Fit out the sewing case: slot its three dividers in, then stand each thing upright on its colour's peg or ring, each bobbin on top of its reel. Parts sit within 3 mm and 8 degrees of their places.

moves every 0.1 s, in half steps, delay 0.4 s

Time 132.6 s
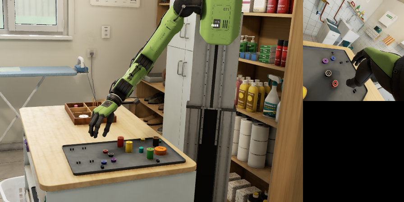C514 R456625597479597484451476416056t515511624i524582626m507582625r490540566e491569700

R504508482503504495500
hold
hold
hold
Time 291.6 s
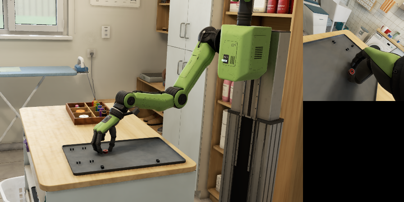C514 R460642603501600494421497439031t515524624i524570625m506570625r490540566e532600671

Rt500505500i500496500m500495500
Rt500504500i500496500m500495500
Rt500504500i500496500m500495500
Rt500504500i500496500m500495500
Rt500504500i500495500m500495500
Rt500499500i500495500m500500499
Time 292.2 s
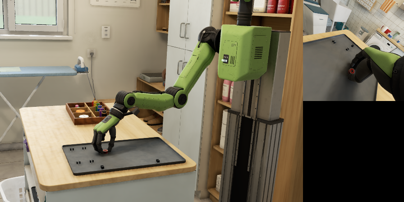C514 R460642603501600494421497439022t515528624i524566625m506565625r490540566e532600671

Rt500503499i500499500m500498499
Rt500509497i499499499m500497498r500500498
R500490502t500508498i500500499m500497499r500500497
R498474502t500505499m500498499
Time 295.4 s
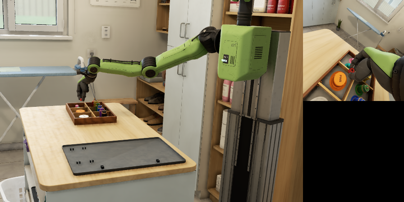C514 R411623741495600497452500588014t516532624i524561625m506561625r490541560e500575728

R521504534502516500500r500501499
R509502512
hold
R500498498500500500500
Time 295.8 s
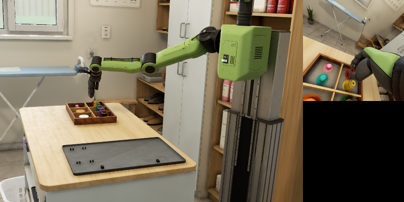C514 R419624765494600501486498599014t516532624i524562625m506561625r490541560e500571735

hold
hold
hold
R500500498502498498500
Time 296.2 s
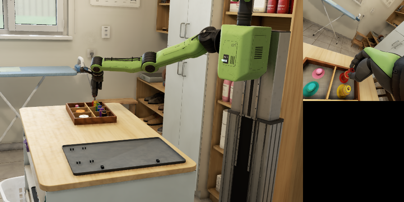C514 R422624769494600503494497600014t516532624i524562625m506561625r490542559e501570736

R500500498502496498500
R500500498500494498500
R500500500501494496500
R500502498501494496500
R500502498500494498500
R500502498502494498500
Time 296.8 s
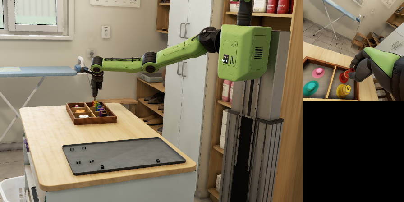C514 R422624769495600503492496600014t516532624i524562625m506561625r490542559e501570736

R500502498502494498500
R500504498500494498500
R500506500500496498500
R500510500500496500500
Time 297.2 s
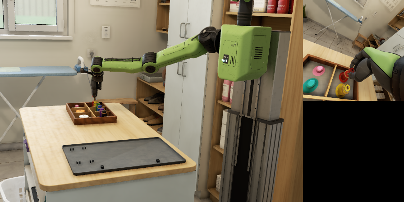C514 R422625769497600504487496599014t516532624i524562625m506561625r490542559e501571736

R500512500
hold
hold
R500502498t500506499i499497500m500496499
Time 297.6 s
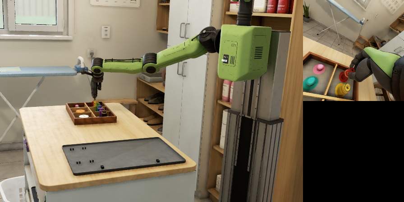C514 R422626769498600505483495598014t516532624i524562625m506561625r490542559e501571736

Rr500500499
Rt500509498i499495499m500495498
R500508500500498500500t501515495i499492497m500492496
R500516500500496500500t502519493i498490496m499490495r500500499
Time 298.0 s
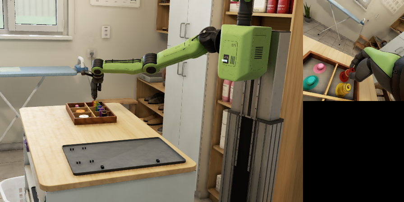C514 R422627769498600505483495598014t516532624i524562625m506561625r490542559e502572736

R500522500500496500500
R502526500500496498500t502519493r500501499
R502528500500496498500t502518494m500491497
R500526500498496498500r500501499
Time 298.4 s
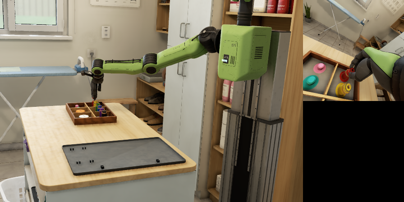C514 R422628769498600505482495598012t515533624i524560625m506560625r490542558e502572736

R500512500498500498500
R500498498500504500500
R500496500
hold
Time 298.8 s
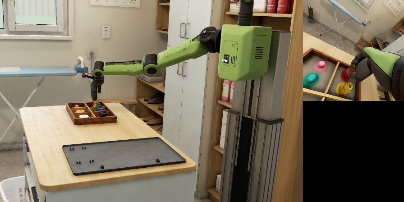C514 R422630769498600505479495598011t515534624i523561625m505560625r490543557e502573736

Rt503516495
Rt502512496i499493498m501493497
Rt503515496i499492498m500492497
Rt503518494i499491497m500491496
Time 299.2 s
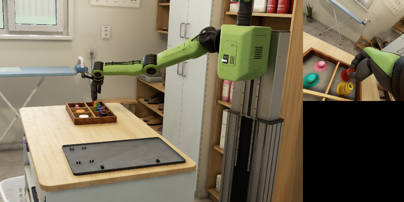C514 R422630769498600505480495598011t515534624i523561625m505560625r490544556e502573736

R500500498500498500500
R500506500
R500514500500496500500i498491497m500490496
R500518498500496500500t503520493i498491497m500490496
R500520498500496498500t503523491i498489496m500489495
R500508500498500498500t504525490i497488496m500487494
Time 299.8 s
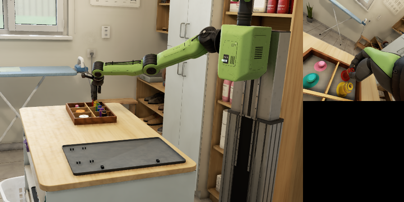C514 R422630769498600505480495598011t515534624i524560625m506560625r490544556e502573736

R500496500498504498500t504526489i497487495
R500494500500504500500
hold
hold
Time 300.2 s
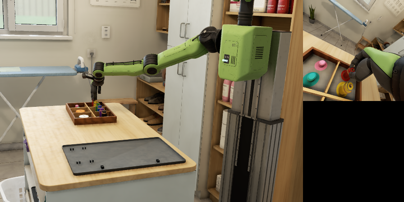C514 R422631769497600505477494597011t515534624i524560625m506560625r490544556e502573736

Rt503520493i498490497m499489495
R500494500t501507498i499496499m499496498
Rt500499500i500501500m500501500
R500492500500502500500t500498500i500502500m500502500
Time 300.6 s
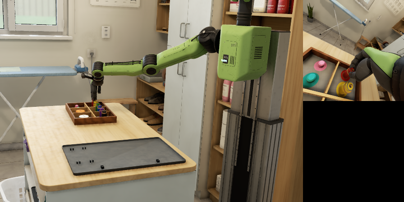C514 R422631769498600505479495598011t515534624i524560625m507560626r490544556e502573736

R500480498500504500500t500497500i500503500m501503500
R501462496500506500500t500497500i500504500m500504500
R499436485498506498500t500495500i500505500m500506500r500498504
R494412470497502495500r500497506
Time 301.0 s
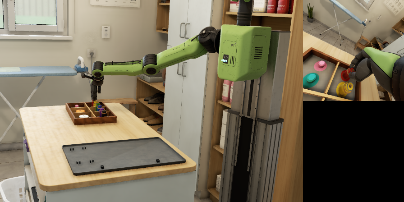C514 R422630769498600505479495598015t515532624i524562625m507561626r490544556e502573736

R492404445499492496500t500497500r500497507
R491410420498482498500r500499505
R492426408498478500500r500500504
R492444410497478503500
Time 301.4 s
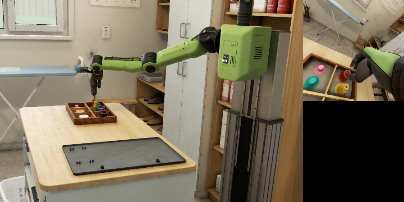C514 R421620767500600504483496598024t515528624i524566625m507567626r490542558e501570736

R491472430497482503500
R494494456496488501500
R495502478
hold
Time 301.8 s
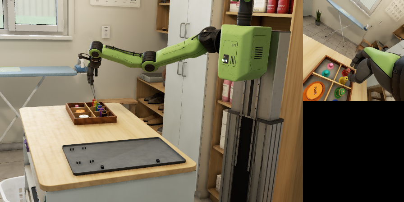C514 R420602750500600503470497595027t515526624i524568625m507568626r490540565e500569735

hold
R500500500
hold
hold
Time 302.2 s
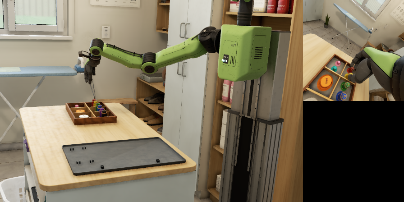C514 R419600742498600501463498593027t515526624i524568625m507568626r490541566e500571732

hold
hold
hold
hold
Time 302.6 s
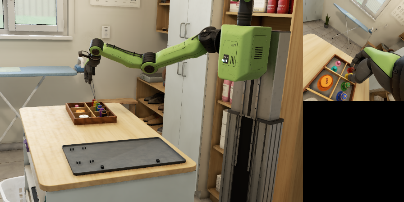C514 R418600742498600501464498593027t515526624i524568625m507568626r490541566e500570732

hold
hold
hold
hold
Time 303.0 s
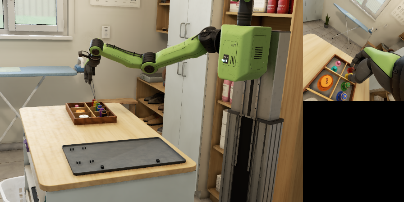C514 R418600742498600501464499593027t515526624i524568625m507568626r490541566e500570732

done
